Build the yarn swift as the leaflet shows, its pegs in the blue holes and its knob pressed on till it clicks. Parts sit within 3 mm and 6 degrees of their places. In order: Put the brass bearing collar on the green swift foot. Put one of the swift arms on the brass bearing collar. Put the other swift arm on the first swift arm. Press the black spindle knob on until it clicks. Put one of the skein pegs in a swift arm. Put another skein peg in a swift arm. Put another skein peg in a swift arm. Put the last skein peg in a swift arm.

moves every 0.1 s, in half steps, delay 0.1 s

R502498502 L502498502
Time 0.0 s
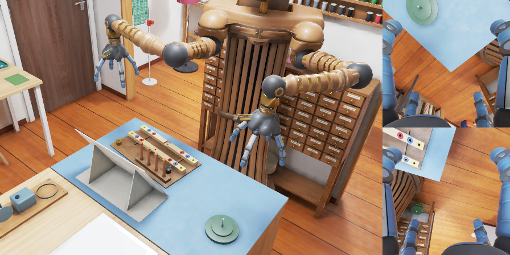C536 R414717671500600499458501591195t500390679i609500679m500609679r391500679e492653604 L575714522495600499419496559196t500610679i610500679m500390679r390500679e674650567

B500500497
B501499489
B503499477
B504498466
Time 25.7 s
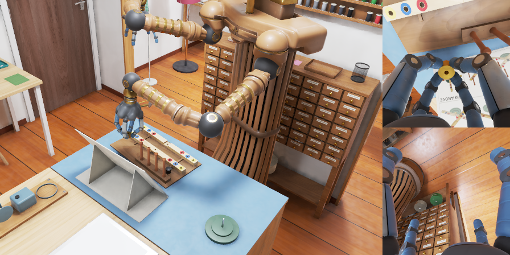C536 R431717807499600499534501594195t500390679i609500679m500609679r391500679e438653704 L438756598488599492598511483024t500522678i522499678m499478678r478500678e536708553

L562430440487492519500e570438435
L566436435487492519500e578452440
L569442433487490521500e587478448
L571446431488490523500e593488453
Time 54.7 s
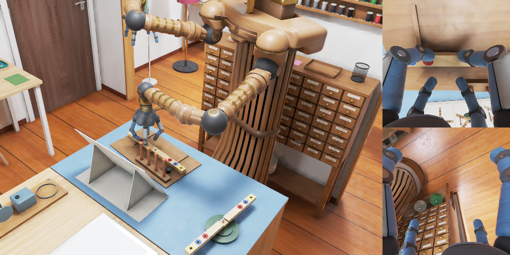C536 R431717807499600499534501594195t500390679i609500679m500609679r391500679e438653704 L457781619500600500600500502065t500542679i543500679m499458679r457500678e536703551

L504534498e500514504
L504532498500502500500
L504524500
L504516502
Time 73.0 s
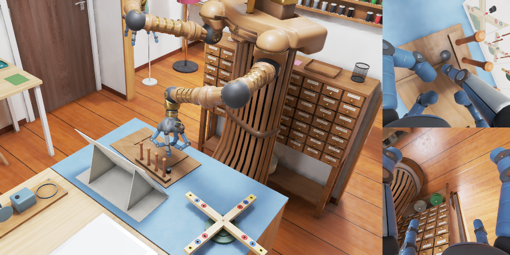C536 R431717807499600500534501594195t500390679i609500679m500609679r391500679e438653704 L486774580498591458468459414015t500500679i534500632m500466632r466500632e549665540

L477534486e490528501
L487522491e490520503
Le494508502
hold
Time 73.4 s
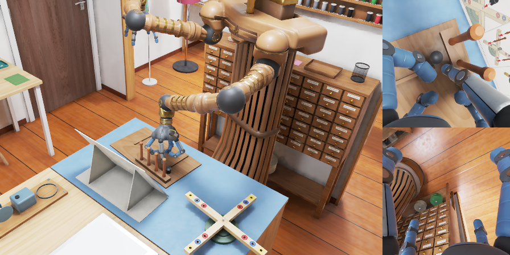C536 R431717807499600499534501594195t500390679i609500679m500609679r391500679e438653704 L481781577498591458468459414015t500500679i534500632m500466632r466500632e547669541

L502498500
hold
hold
L502510500
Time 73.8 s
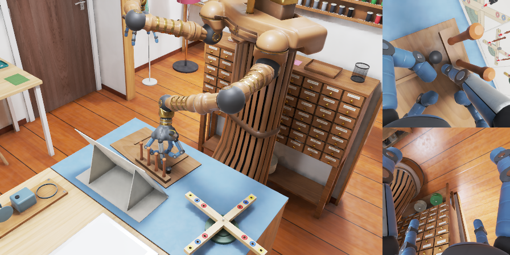C536 R431717807499600499534501594195t500390679i609500679m500609679r391500679e438653704 L481781577497591458468459415015t500500679i534500632m500466632r466500632e548669541

L502524500502500502500
L502532500
L504532498
L504528500
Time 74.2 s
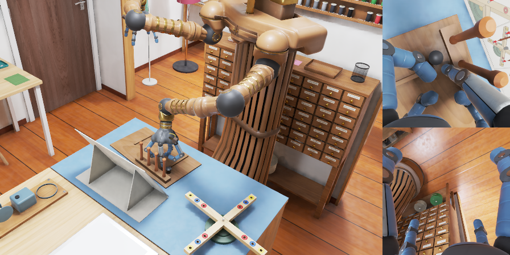C536 R431717807499600499534501594195t500390679i609500679m500609679r391500679e438653704 L481787577497591458468460414015t500500679i534500632m500466632r466500632e547674541

L502522500
L502516500
L506508498
L517502491
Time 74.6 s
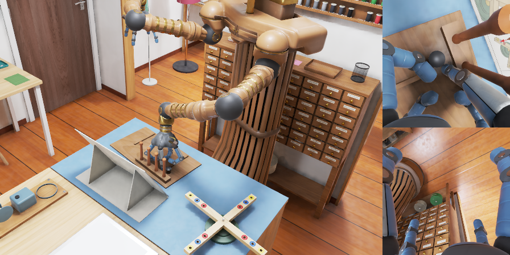C536 R431717807499600499534501594195t500390679i609500679m500609679r391500679e438653704 L481791577497591458468460414015t500500679i534500632m500466632r466500632e547676541

L531500482e521490488
L541500477
L542500477
L537500477
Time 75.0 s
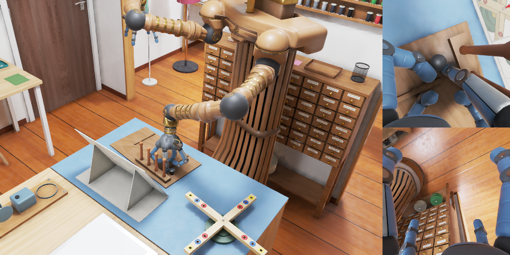C536 R431717807499600499534501594195t500390679i609500679m500609679r391500679e438653704 L488791572497591458468459414015t500500679i534500632m500466632r466500632e553674537

L529498484
L517500491
hold
hold
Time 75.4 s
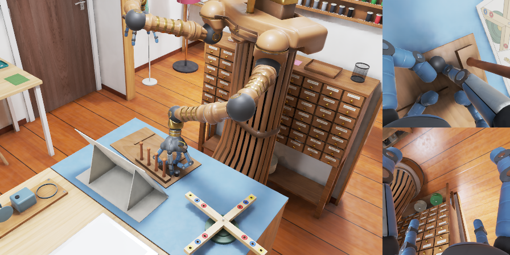C536 R431717807499600499534501594195t500390679i609500679m500609679r391500679e438653704 L492791570497591458468460414015t500500679i534500632m500466632r466500632e557673536

hold
L500480504t500501500
L500460506504500500500
L517452509514496501500
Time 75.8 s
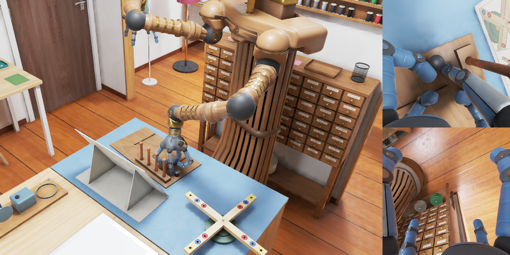C536 R431717807499600500534501594195t500390679i609500679m500609679r391500679e438653704 L492787571497591459468461414015t500500678i534500632m500466632r466500632e558671536

L535456512524492502500
L549468511532490502500e586484474
L555478508534490500500
L555482508534490500500t500499500
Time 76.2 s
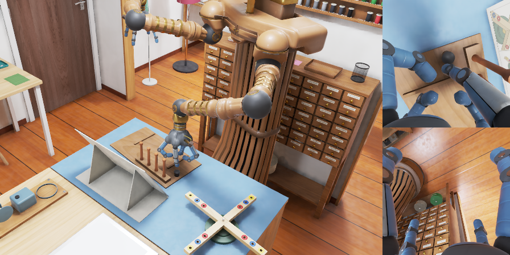C536 R431717807499600499534501594195t500390679i609500679m500609679r391500679e438653704 L501780574498598479475479406016t500501679i534500632m500465632r466500632e576667530

L551482508532490500500
L541486507526492498500
L530490506520494499500
L516494505512496499500
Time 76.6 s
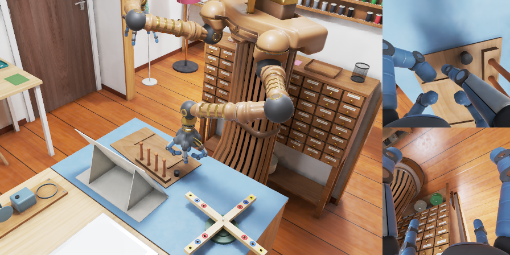C536 R431717807499600499534501594195t500390679i609500679m500609679r391500679e438653704 L509777576499600498480498402015t500500679i534500632m500465632r466500632e593668527

hold
hold
hold
hold
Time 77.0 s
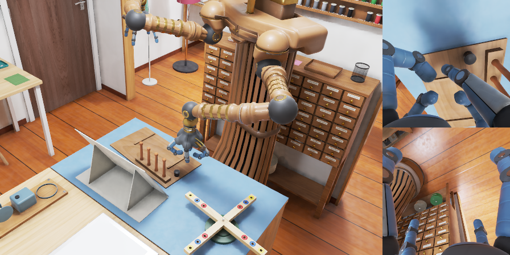C536 R431717807499600500534501594195t500390679i609500679m500609679r391500679e438653704 L510777576500600500481500402015t500500679i534500632m500465632r466500632e594668527

Lt500506503i501500505m500499505r499500505
Lt500533511i512500525m500489525r489500525
Lt500572511i540500544m500460544r460500544
Lt500585502i560500540m500441540r441500540
Lt500575489i557500521m500443521r443500521
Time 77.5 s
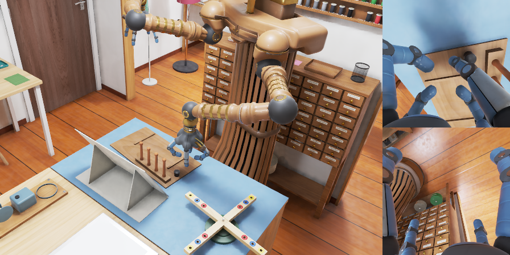C536 R431717807499600500534501594195t500390679i609500679m500609679r391500679e438653704 L510777576500600500481500402090t500551691i558500669m500442669r442500669e594668527

hold
Li519500498m500481498r481500498
hold
Lt500503499
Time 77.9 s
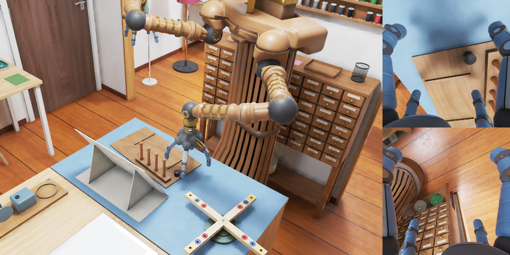C536 R431717807499600500534501594195t500390679i609500679m500609679r391500679e438653704 L510777576500600500481500402195t500609679i606500680m500394679r394500680e594668527

Lt500494500i498500499m500503499r502500499
L500498498t500483500i491500500m500509500r508500500
L498498496t500486500i488500500m500512500r511500500
L494500496t500492500i488500500m500512500r511500500
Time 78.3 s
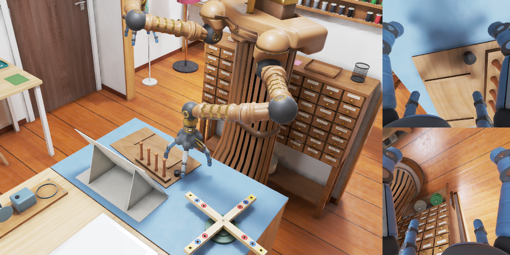C536 R431717807499600500534501594195t500390679i609500679m500609679r391500679e438653704 L510777576500600500481500402180t500598679i602500679m500398679r397500679e594668527

L492500497t500496500i489500500m500512500r511500500
L492498495i489500500m500512500r511500500
L493498492t500496500i488500500m500512500r511500500
L493500492t500494500i488500500m500512500r511500500
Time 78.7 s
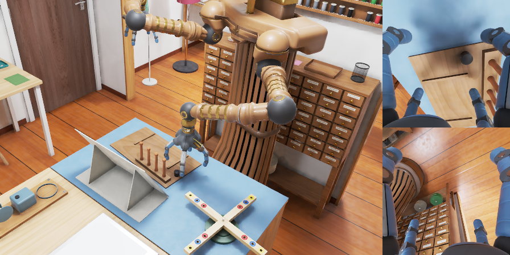C536 R431717807499600500534501594195t500390679i609500679m500609679r391500679e438653704 L508777575500600500481500402159t500591679i588500679m500413679r411500679e593669527

L491500493t500493500i488500500m500512500r511500500
L489498493t500492500i488500500m500512500r511500500
L487498493t500492500i488500500m500512500r511500500
L487498493t500491500i488500500m500512500r511500500e482498503
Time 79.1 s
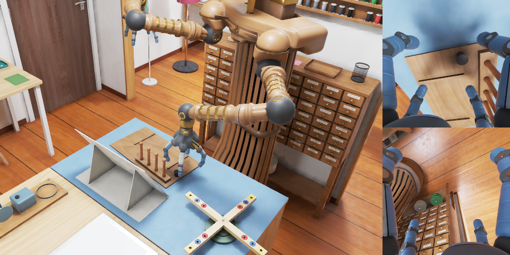C536 R431717807499600500534501594195t500390679i609500679m500609679r391500679e438653704 L505777573500600500481500402136t500583679i573500679m500428679r424500679e591669527

L489498493t500491500i488500500m500512500r512500500
L489498493t500491500i488500500m500512500r512500500
L489498493t500490500i488500500m500512500r512500500
L491500493t500488500i488500500m500512500r512500500
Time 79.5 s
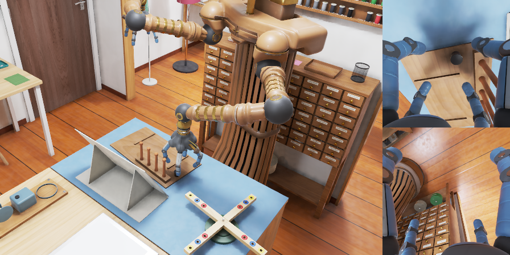C536 R431717807499600500534501594195t500390679i609500679m500609679r391500679e438653704 L502777571500600500481500402110t500571679i559500679m500442679r438500679e589669527

L491500493t500488500i488500500m500512500r513500500
L492498495t500488500i488500500m500512500r513500500
L494498494t500487500i487500500m500512500r513500500
L494498494t500487500i487500500m500512500r513500500
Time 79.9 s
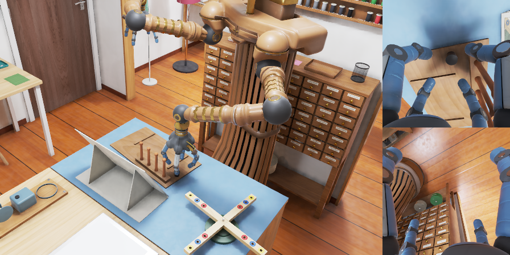C536 R431717807499600500534501594195t500390679i609500679m500609679r391500679e438653704 L500777569500600500481500402080t500556679i545500679m500456679r453500679e588669527

L494498496t500487500i489500500m500507500r513500500
L494498496t500487500i494500500m500506500r507500500
L496498498t500487500i496500500m500504500r505500500
L498498498t500497499i495500498m500506498r506500498
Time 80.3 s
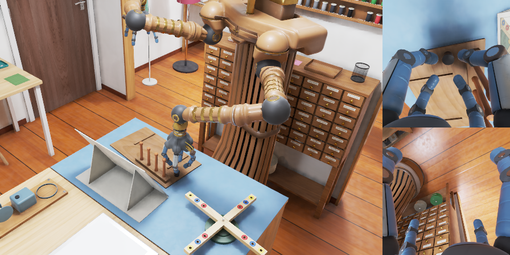C536 R431717807499600500534501594195t500390679i609500679m500609679r391500679e438653704 L498777568500600500481500402054t500539679i533500679m500466679r466500680e587670527

L498498498t500496497i491500496m500510496r510500496
Lt500498499i499500499m500501499r502500499
Lt500494499i497500499m500503499r503500499
Lt500493499i495500498m500505498r505500498
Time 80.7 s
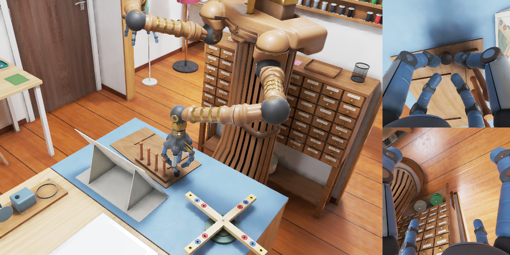C536 R431717807499600500534501594195t500390679i609500679m500609679r391500679e438653704 L498777568500600500481500402042t500533678i528500677m500472677r472500677e587670527

Lt500493498i492500497m500508497r508500497
L502502500t500502501i506500502m500495502r494500502
L502514500t500504502
L502526502
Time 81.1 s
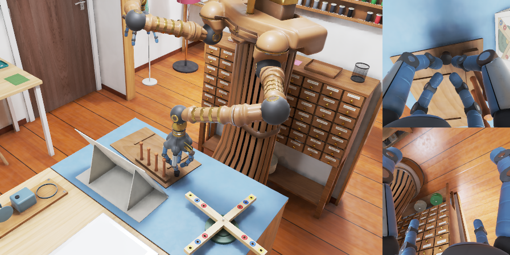C536 R431717807499600500534501594195t500390679i609500679m500609679r391500679e438653704 L498777568500600500481500402035t500529677i526500677m500474676r474500677e587671527

L502534502e484518501
L502538500500500500500
L502534500
L504528502500500500500
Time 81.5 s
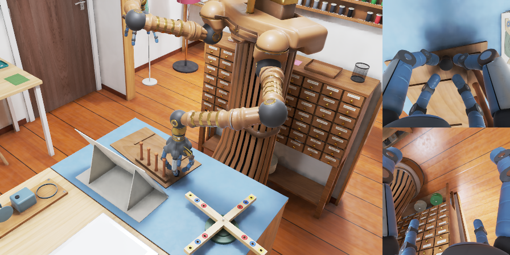C536 R431717807499600499534501594195t500390679i609500679m500609679r391500679e438653704 L498785568500600500481500402043t500532679i532500678m500469678r468500679e585675527

L502518502
L502510502
L502504500
hold
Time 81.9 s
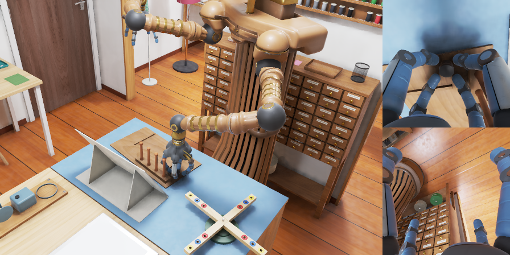C536 R431717807499600500534501594195t500390679i609500679m500609679r391500679e438653704 L498789568500600500481500402043t500532679i532500678m500469678r468500679e585677527

hold
hold
Lt500496500i496500500m500504500r505500500
hold
Lt500496500i496500500
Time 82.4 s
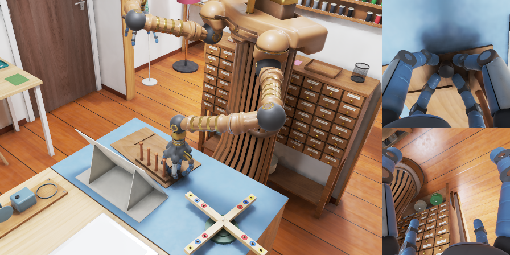C536 R431717807499600500534501594195t500390679i609500679m500609679r391500679e438653704 L498789568500600500481500402038t500529679i529500679m500471678r471500679e585677527

Lt500496500i496500500m500504500r505500500
Lt500496500i496500500r505500500
Lt500496500i496500500m500504500r505500500
Lt500496500i495500500m500504500r505500500
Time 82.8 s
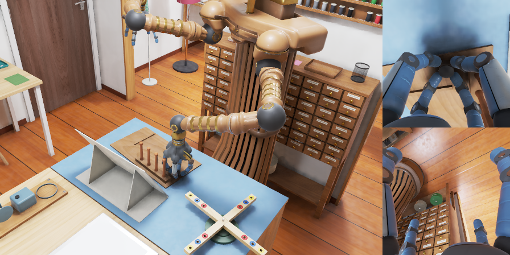C536 R431717807499600500534501594195t500390679i609500679m500609679r391500679e438653704 L498789568500600500481500402029t500524679i525500679m500475678r476500679e585677527

Lt500496500i495500500m500504500r505500500
Lt500499500i499500500m500501500r502500499
Lt500489494i484501491m500516491r517500490
Lt500478486i468500479m500531479r532500478
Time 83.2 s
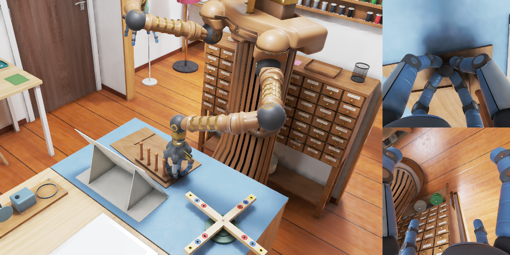C536 R431717807499600500534501594195t500390679i609500679m500609679r391500679e438653704 L498789568500600500481500402026t500522679i523500679m500477679r478499679e585677527

Lt500471480i459500469m500540470r541501469
Lt500473481i460500470
Li461500471m500538472r539501471
Lt500474482
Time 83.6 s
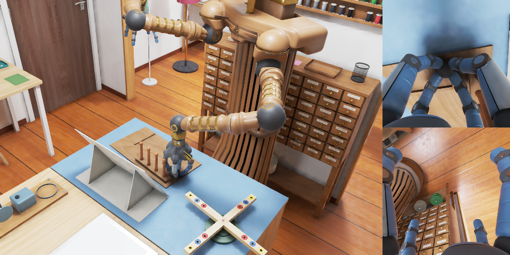C536 R431717807499600500534501594195t500390679i609500679m500609679r391500679e438653704 L498789568500600500481500402023t500520677i522499678m500478677r480499678e585677527

hold
hold
L502476502
L502450500
L502428500e506456502
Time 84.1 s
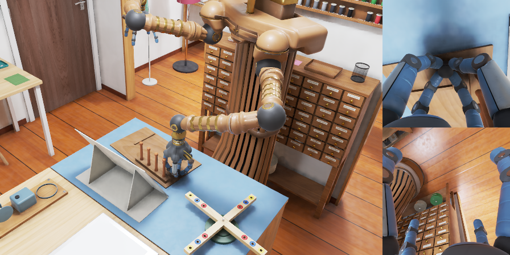C536 R431717806499600500534501594195t500390679i609500679m500609679r391500679e438653704 L498786568500600500481500402023t500520677i522499678m500478677r480499678e586675527

L504418498498496502500e510446503
L507412491496490504500e518442505
L515412485492486505500
L520422475489480509500
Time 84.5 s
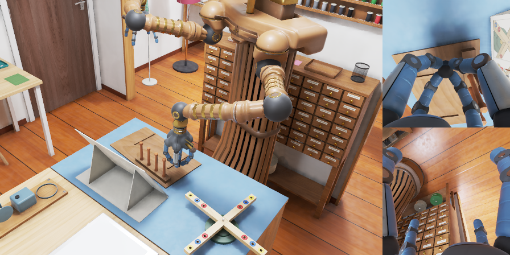C536 R431717807499600500534501594195t500390679i609500679m500609679r391500679e438653704 L499768566498600497486497401023t500520677i522499678m500478677r480499678e592661528

L524436470487474513500
L528452466485470515500
L528466464485470517500e547468507
L528478464487470517500
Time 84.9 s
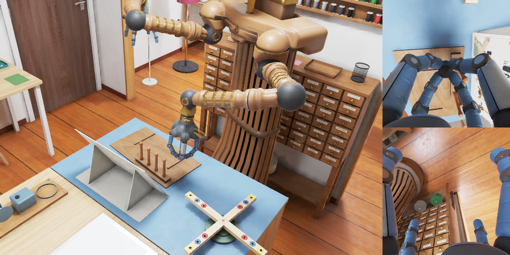C536 R431717807499600499534501594195t500390679i609500679m500609679r391500679e438653704 L503755559489598485507486401023t500520677i522499678m500478677r480499678e603652529

L528484464487470519500
L528490464487470521500
L530494466487470521500
L530498466487470521500
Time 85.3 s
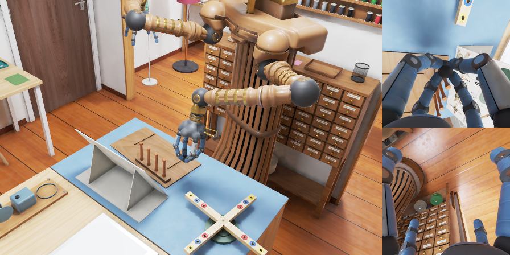C536 R431717807499600499534501594195t500390679i609500679m500609679r391500679e438653704 L509752550480594473531480407023t500520677i522499678m500478677r480499678e615652530

L530502464490470523500
L529504462492470523500
L529502460496470522500e554532504
L531502458498470522500e559534506
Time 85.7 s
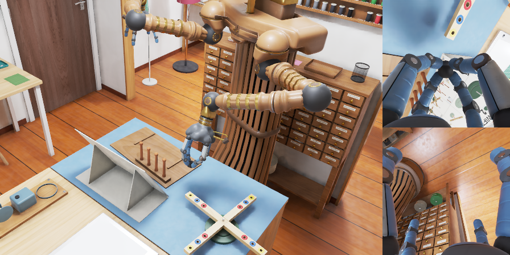C536 R431717807499600499534501594195t500390679i609500679m500609679r391500679e438653704 L514752541472588461555482419023t500520677i522499678m500478677r480499678e627658531

L531502458500470522500e559542508
L531504456504468522500e561544510
L531504456507468520500e557542512
L531504454509468517500e553538514
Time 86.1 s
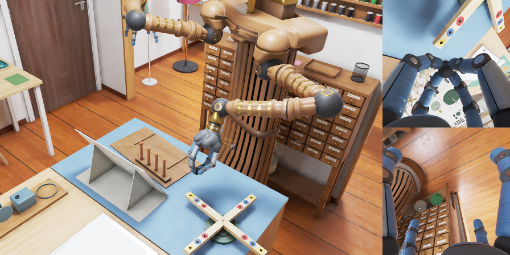C536 R431717806499600499534501594195t500390679i609500679m500609679r391500679e438652704 L522753530468584456577496436023t500520677i522499678m500478677r480499678e641667533

L533504454513468515500e549536517
L531504456515468513500e543532515
L531504456517468511500e529524512
L529506458521470509500e523516510
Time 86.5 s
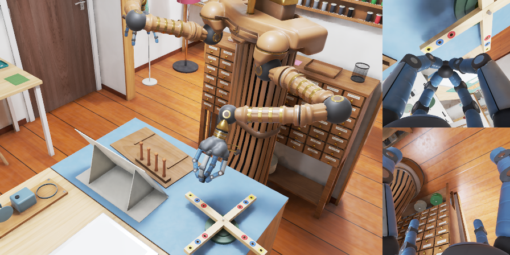C536 R431717806499600500534501594195t500390679i609500679m500609679r391500679e438653704 L528755520470586458590511457023t500520677i522499678m500478677r480499678e651674537

L529504456521470507500e513512507
L527506458522470502500e504510502
L525504458524470500500e498504498
L525506460524470498500
